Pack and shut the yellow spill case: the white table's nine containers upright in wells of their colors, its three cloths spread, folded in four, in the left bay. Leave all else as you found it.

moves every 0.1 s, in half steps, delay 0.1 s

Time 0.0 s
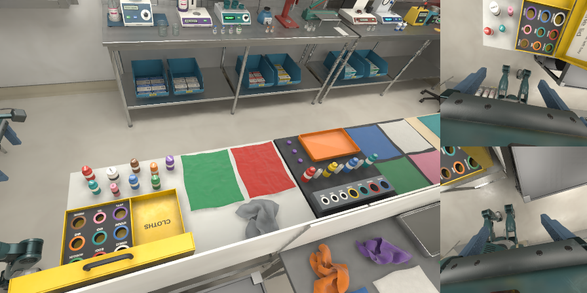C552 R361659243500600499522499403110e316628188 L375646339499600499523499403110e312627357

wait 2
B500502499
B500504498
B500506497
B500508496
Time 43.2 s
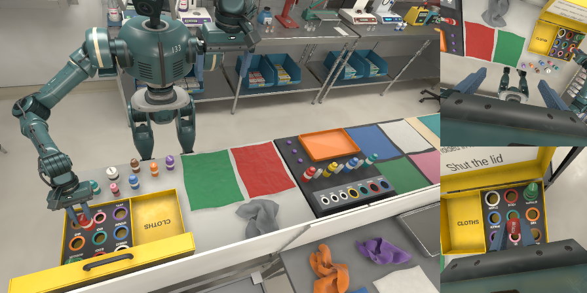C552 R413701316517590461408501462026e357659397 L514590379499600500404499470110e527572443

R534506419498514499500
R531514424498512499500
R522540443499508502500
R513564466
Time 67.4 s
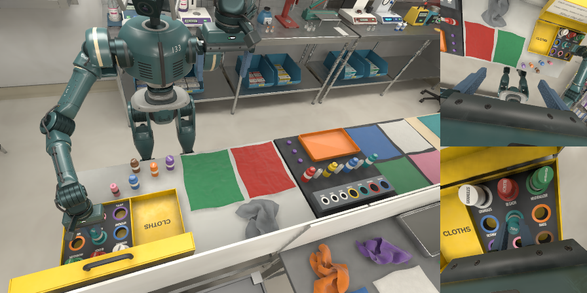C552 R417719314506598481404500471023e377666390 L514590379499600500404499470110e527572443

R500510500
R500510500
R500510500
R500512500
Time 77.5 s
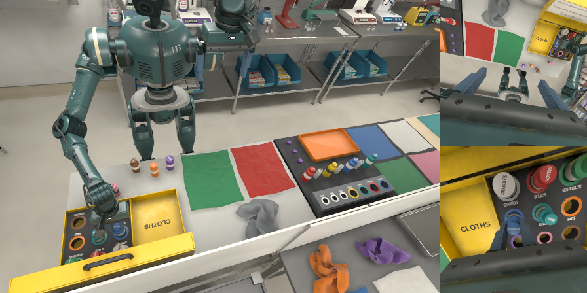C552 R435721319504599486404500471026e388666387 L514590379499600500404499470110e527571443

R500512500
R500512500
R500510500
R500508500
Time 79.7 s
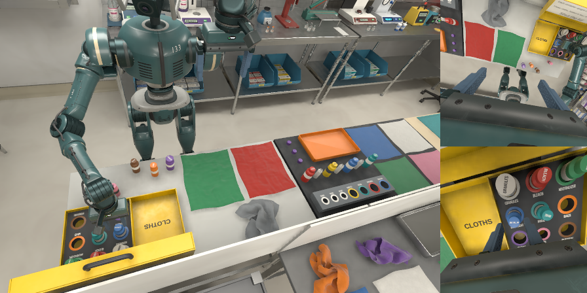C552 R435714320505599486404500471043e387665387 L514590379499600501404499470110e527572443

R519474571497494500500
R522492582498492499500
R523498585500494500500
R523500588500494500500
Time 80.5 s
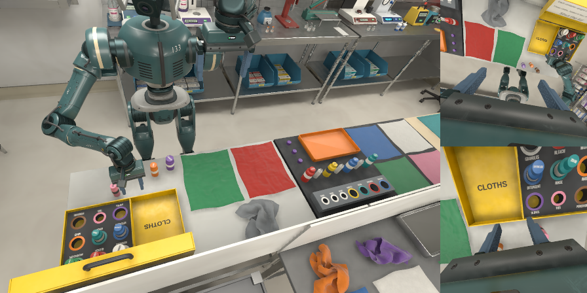C552 R444708354507598483408500462054e375671394 L514590379499600500404499470110e527571443

R523500585500494500500
R524500586498492499500
R524500586498492499500
R523500585498492499500e506506502
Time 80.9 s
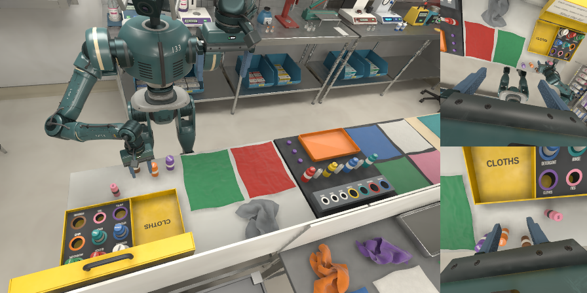C552 R449708373508598482410500457054e374675397 L514590379499600501404499470110e527572443

R522504582498492499500e507496495
R518526568500494500500e507508504
R514548551
R508550528
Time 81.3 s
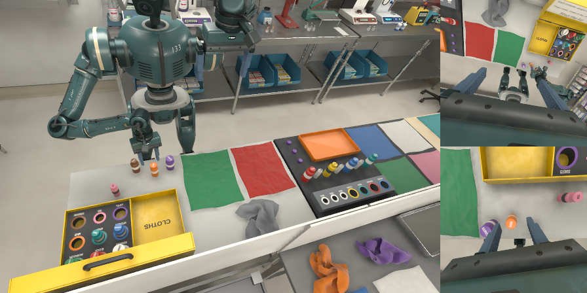C552 R453712389509598482412499453054e376677398 L514590379499600501404499470110e527571443

R502538510
R500520500
R500506500
hold
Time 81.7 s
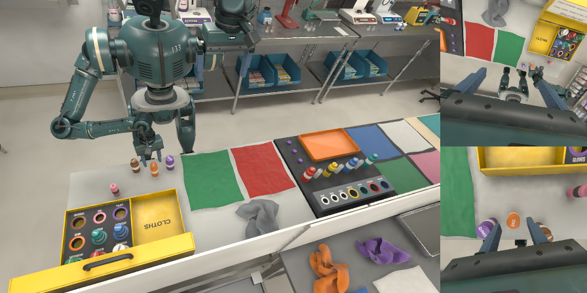C552 R454719391509598482412500453054e376680400 L514590379499600500404499470110e527571443

R500500500
R500502500
R500508500
R501516498
R501528498
R503534500
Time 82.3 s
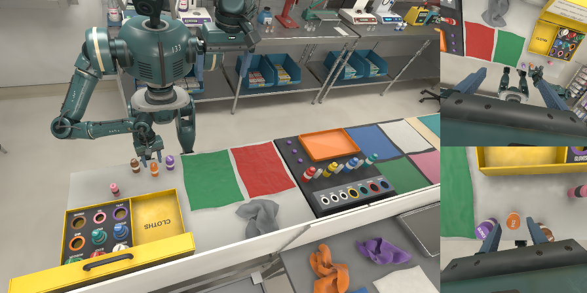C552 R454720391509598482412500453054e376681401 L514590379499600500404499470110e527571443

R503528500
R501518498
R500508500
hold
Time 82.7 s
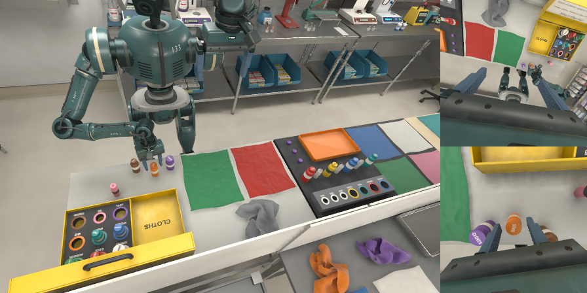C552 R455726391509598482412500453054e375682403 L514590379499600500404499470110e527571443

R500500500
R500500500500500500495
hold
hold
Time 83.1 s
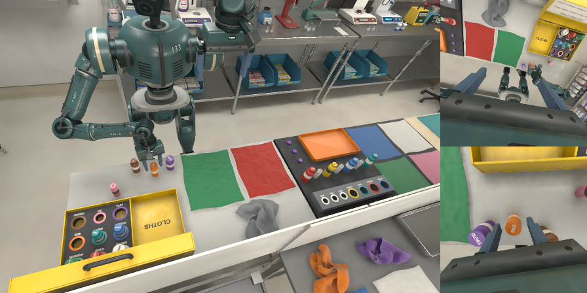C552 R455727391509598482412500453050e375683403 L514590379499600500404499470110e527571443

R500500500500500500495
hold
R500500500500500500495
hold
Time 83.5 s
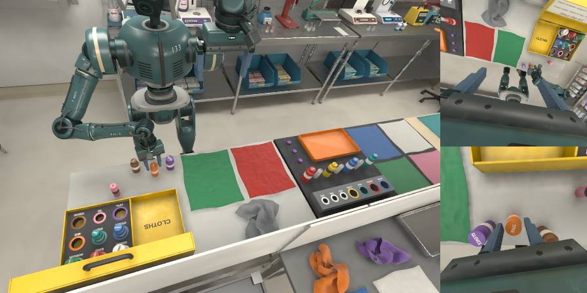C552 R455727391509598482412500453040e375683403 L514590379499600500404499470110e527571443

R500500500500500500495
hold
R500500500500500500495
hold
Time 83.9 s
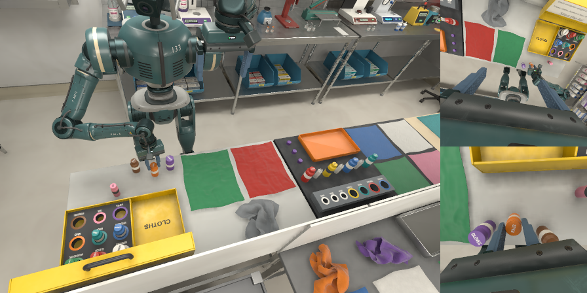C552 R455727391509598482412500453031e375683403 L514590379499600500404499470110e527571443

R500500500500500500495
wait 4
R500480500
R500456500
R500430500
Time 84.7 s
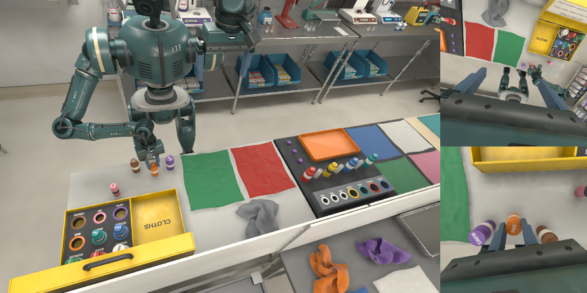C552 R455725391509598482412500453030e375682402 L514590379499600500404499470110e527571443

R498414496e510470469
R492408488e502442454
R484418476500500500500e485422450
R468446454500504500500e466434472
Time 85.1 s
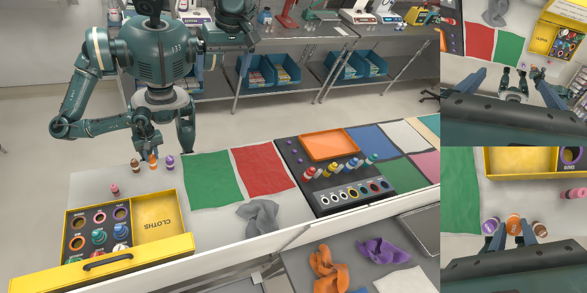C552 R454708390509598482412500453030e377675396 L514590379499600501404499470110e527571443

R455474433500508500500
R448492422501510498500
R447502421500510500500
R447506421500508500500
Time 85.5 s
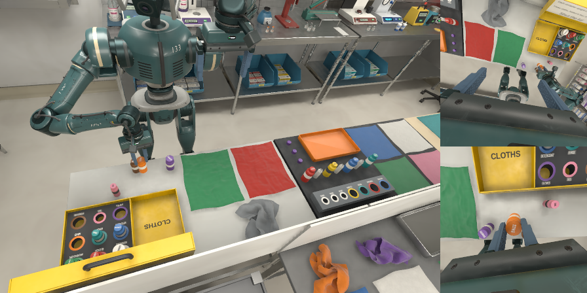C552 R445700377509598482410501457030e368664393 L514590379499600500404499470110e527571443

R447504421500508500500
R447504421500508500500
R447504421499508502500
R447504421499508502500
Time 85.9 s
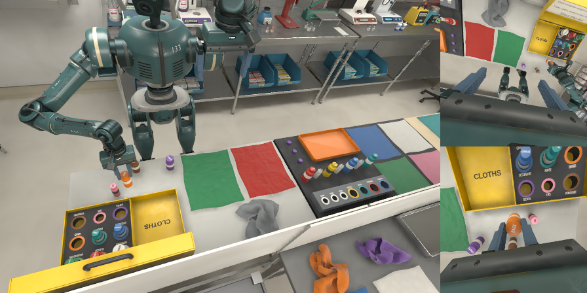C552 R434701360508598482407501463030e360661396 L514590379499600500404499470110e527571443

R447504421500508500500
R448504422498508499500
R448502422498508499500
R447504421500508500500
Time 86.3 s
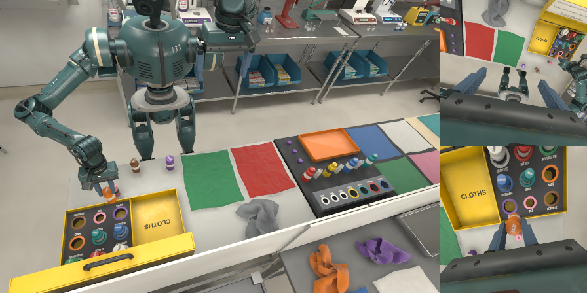C552 R422702343507598482405501468030e358658396 L514590379499600500404499470110e527571443

R447504421499508502500
R448504422499508502500
R448504422500510500500
R448506422500510500500
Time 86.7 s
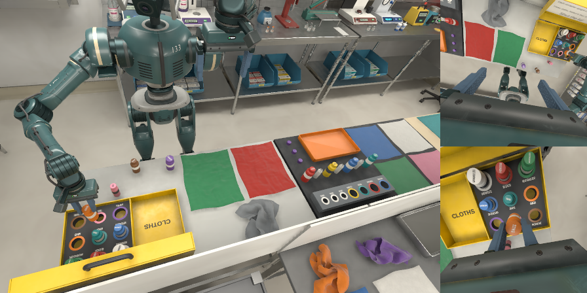C552 R410703325506598481403501474030e360657394 L514590379499600500404499470110e527571443

R453514426499510502500
R464540443
R477564462
R489564482
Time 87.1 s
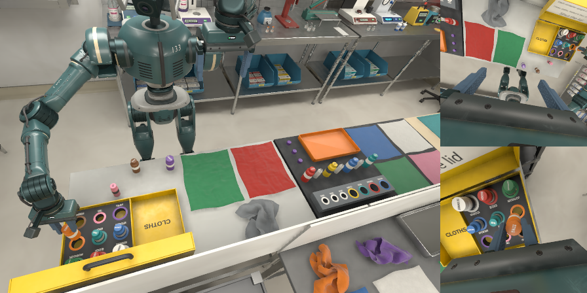C552 R400707310504598481402501481030e368656389 L514590379499600500404499470110e527571443

R498546496
R502524501498500499500
hold
hold
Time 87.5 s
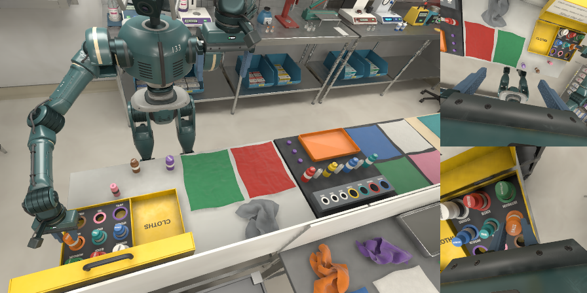C552 R399717308504598480402500481030e371659389 L514590379499600500404499470110e527571443

hold
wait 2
R500500503
hold
R499504502
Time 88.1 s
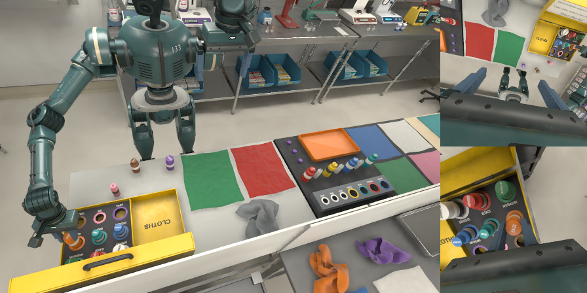C552 R399717308505598480402501481030e371659389 L514590379499600501404499470110e527571443

R500508500
R502510501
R502512501
R500512500
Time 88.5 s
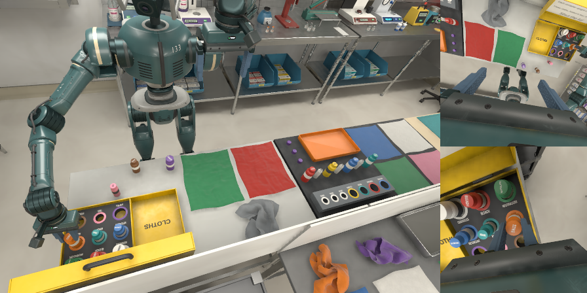C552 R399719308505598480402501481030e371660390 L514590379499600501404499470110e527571443

R500512500
R500512500
R500512500
R500510500
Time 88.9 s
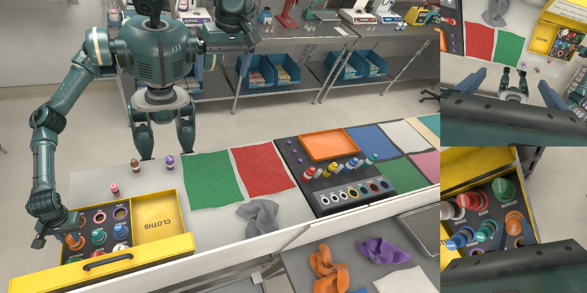C552 R399721308505598480402501481030e372661390 L514590379499600500404499470110e527571443

R502510501
R502510501
R500510500
R500510500
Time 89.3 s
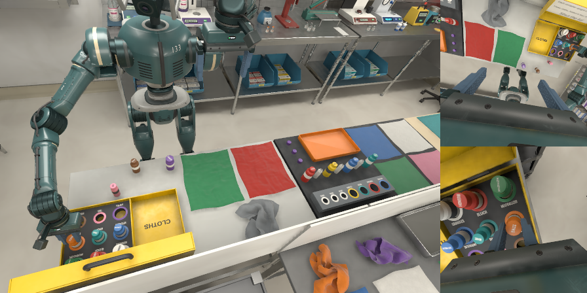C552 R399724308505598480402501481030e372662390 L514590379499600500404499470110e527571443

R500500500
hold
hold
hold
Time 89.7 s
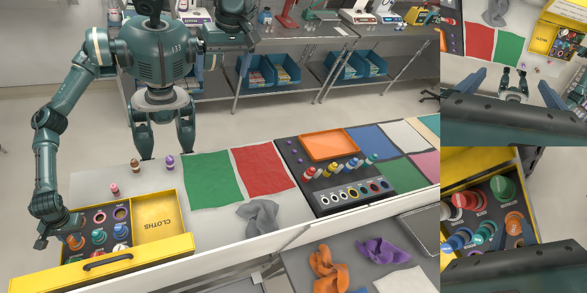C552 R399724308504598480402501481030e372662390 L514590379499600500404499470110e527571443

hold
hold
R500500500500500500516
hold
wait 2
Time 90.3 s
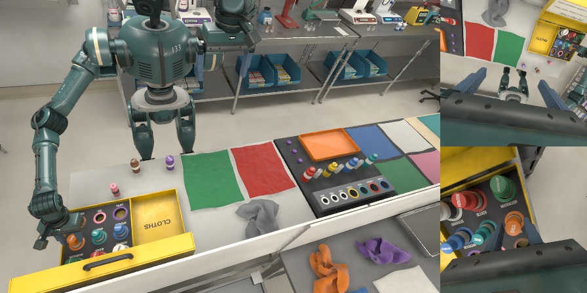C552 R399724308505598480402501481046e372662390 L514590379499600500404499470110e527571443

hold
hold
R500482500
R500460500
R504436508
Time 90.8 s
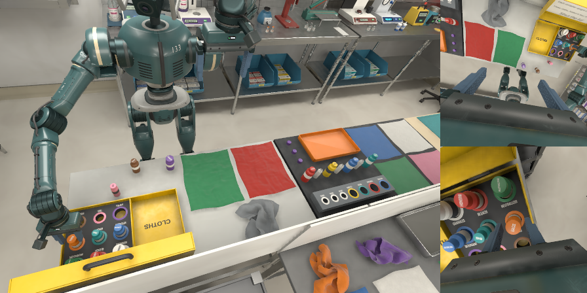C552 R399723308505598480402501481046e372662390 L514590379499600501404499470110e527571443

R509428521502500501503
R517448548504498501500
R526476572507496501500
R528494584509496502500
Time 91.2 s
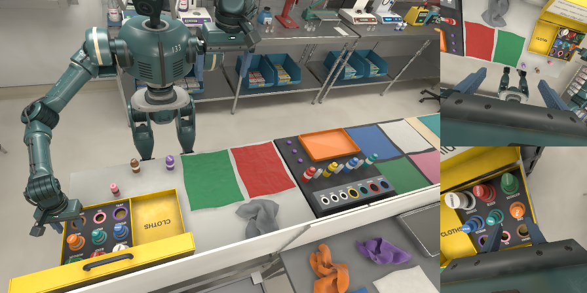C552 R402709316504598482402500480049e366658391 L514590379499600501404499470110e527571443

R530498586509496502500
R531500587509494502500
R531502587509494502500e472500521
R531502587507496501500
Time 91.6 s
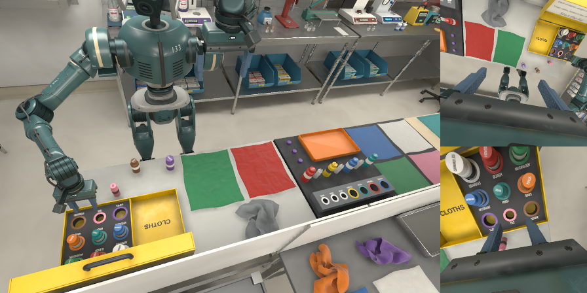C552 R408708334503599488403500476049e358660397 L514590379499600501404499470110e527571443

R531500587507496501500
R531502587509494502500
R530506583510494503500
R524528570
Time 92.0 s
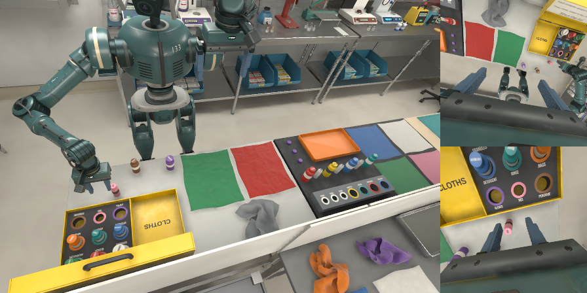C552 R414708351502600492404500473049e354660401 L514590379499600501404499470110e527571443

R519548552
R511550530
R505538510
R502522501
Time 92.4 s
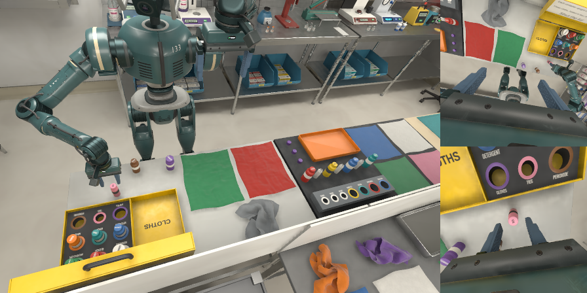C552 R418717362501600495404500472049e353664403 L514590379499600501404499470110e527571443

hold
hold
hold
R498508499
R500518500
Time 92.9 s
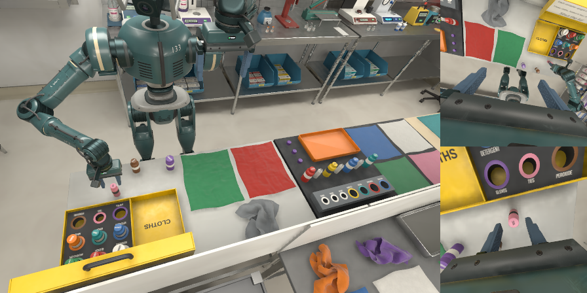C552 R418719362501600495404500472049e353665404 L514590379499600500404499470110e527571443

R502528501502498501500
R500534503
R499528502
R499520502
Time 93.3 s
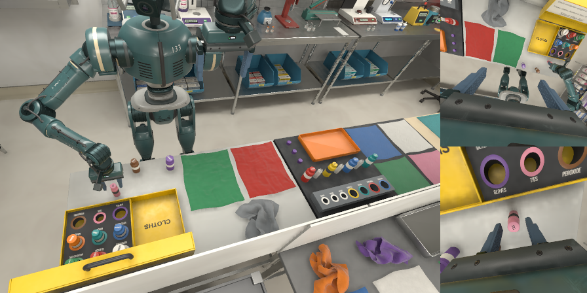C552 R418725363501600496404500471049e354667404 L514590379499600500404499470110e527571443

hold
hold
hold
R501500498501500498495
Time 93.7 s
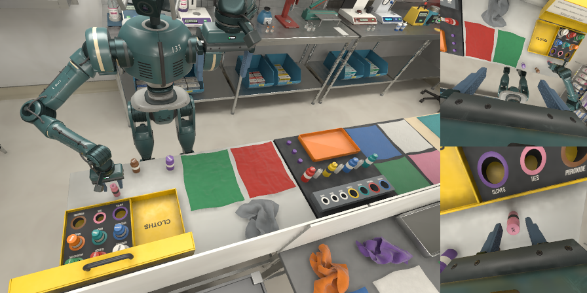C552 R418727363501600496404499471049e354668405 L514590379499600500404499470110e527571443

hold
R500500500498500499495
hold
R500500500500500500495
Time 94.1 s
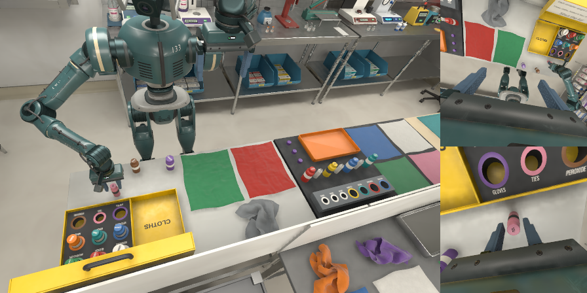C552 R418727363502600495404500471039e354668405 L514590379499600501404499470110e527571443

hold
R500500500500500500495
hold
R500500500500500500495
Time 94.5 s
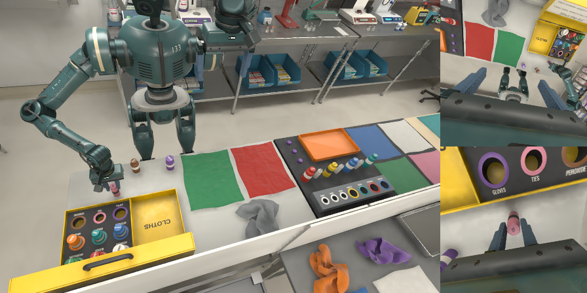C552 R418727363502600496404500471029e354668405 L514590379499600501404499470110e527571443

hold
R500500500500500500495
hold
R500500500500500500495
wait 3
R500480500
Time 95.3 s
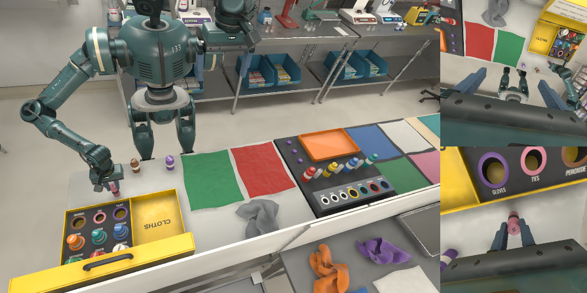C552 R418727363502600496404500471024e354668405 L514590379499600500404499470110e527571443

R500458500
R498434499
R498420493
R493422471e502468479
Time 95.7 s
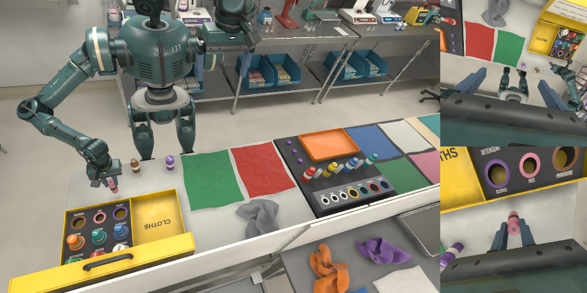C552 R418717362502600495404500471024e353665404 L514590379499600500404499470110e527571443

R487436447
R483462428
R480482418
R480494412
